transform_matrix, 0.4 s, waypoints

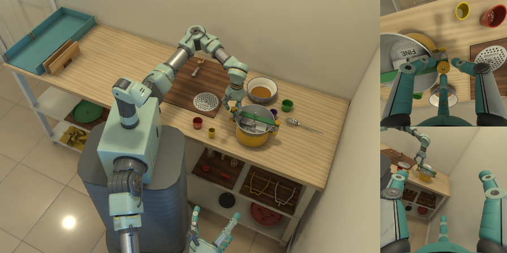R 380 -344 397, 37 92 -10, 93 -37 -4, 142, tips 0 -82 147, 71 41 147, -71 41 147. L 410 341 155, 0 0 -100, -100 2 0, 36, tips 0 26 147, 23 -13 147, -22 -13 146. Base. Camera 358 -790 1421, -9 62 -78, 99 12 -2
right matrix: 0.071 0.927 0.368 0.380 0.082 -0.373 0.924 -0.344 0.994 -0.035 -0.102 0.397; gripper: 0.142; thumb: 0.000 -0.082 0.147; index: 0.071 0.041 0.147; middle: -0.071 0.041 0.147
left matrix: -0.024 -1.000 -0.004 0.410 -1.000 0.024 0.003 0.341 -0.003 0.004 -1.000 0.155; gripper: 0.036; thumb: 0.000 0.026 0.147; index: 0.023 -0.013 0.147; middle: -0.022 -0.013 0.146
base: 0.000 0.000 0.000

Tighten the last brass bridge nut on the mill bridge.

right matrix: 0.070 0.927 0.368 0.380 0.082 -0.373 0.924 -0.343 0.994 -0.034 -0.102 0.397
left matrix: 0.358 -0.934 -0.006 0.410 -0.934 -0.358 0.002 0.342 -0.004 0.005 -1.000 0.154; gripper: 0.038; thumb: 0.000 0.027 0.147; middle: -0.023 -0.014 0.146
